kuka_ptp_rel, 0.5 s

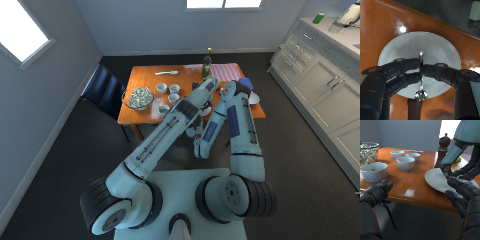R joints 5 74 3 139 45 -137 114, 567 -103 821, 97 15 -21, 15 -99 0, 112, tips 0 -68 176, 15 66 178, -15 66 178. L joints -44 91 -35 36 -7 76 -55, 689 -210 792, 14 5 -99, -39 92 0, 0, tips 0 13 159, 15 -8 160, -15 -9 160. Torso joints 501. Camera 42 -5 1576, 56 -3 -82, -5 -100 0

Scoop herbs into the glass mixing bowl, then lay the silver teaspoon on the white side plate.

R: PTP_REL {A1 0.51, A2 -0.44, A3 -0.60, A4 0.42, A5 -0.86, A6 0.03, A7 0.17}
R: GRIP(112.2)
L: PTP_REL {A1 0.43, A2 1.77, A3 -0.01, A4 -2.08, A5 -0.24, A6 0.18, A7 0.61}
